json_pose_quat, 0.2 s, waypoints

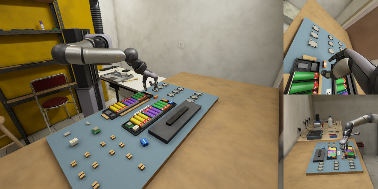R 414 -371 77, -2 0 -100, 96 27 -2, 20, tips 13 16 104, 13 62 105, 5 36 62, -8 33 55. Base. Camera 420 -1004 350, -8 90 -44, 100 7 -4
{"arm": {"position": [0.414, -0.371, 0.077], "rotation": [0.007, -0.604, -0.797, 0.005], "gripper": 0.020, "thumb": [0.013, 0.016, 0.104], "index": [0.013, 0.062, 0.105], "middle": [0.005, 0.036, 0.062], "ring": [-0.008, 0.033, 0.055]}, "base": [0.000, 0.000, 0.000]}

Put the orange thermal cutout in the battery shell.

{"arm": {"position": [0.436, -0.373, 0.070], "rotation": [0.000, -0.412, -0.911, -0.001], "gripper": 0.021, "thumb": [0.013, 0.015, 0.105], "index": [0.013, 0.063, 0.105]}}
